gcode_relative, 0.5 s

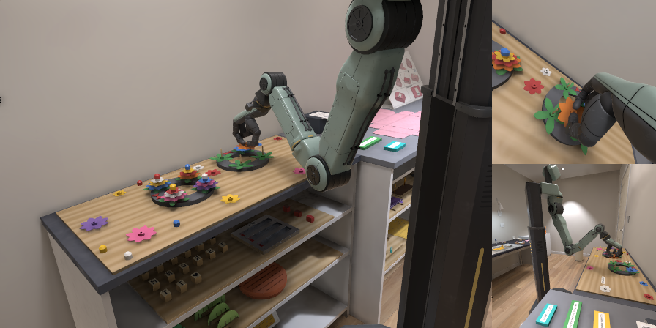R 391 -452 90, 0 0 -100, 69 -72 0, 3, tips 22 40 129, 24 69 131, 8 54 76, -13 52 67. Base. Camera 324 800 514, 6 -93 -37, -100 -4 -6

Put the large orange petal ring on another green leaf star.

G91 G1 X-50.2 Y-52.8 Z-11.3 A0.0 B0.0 C0.0 S0.0
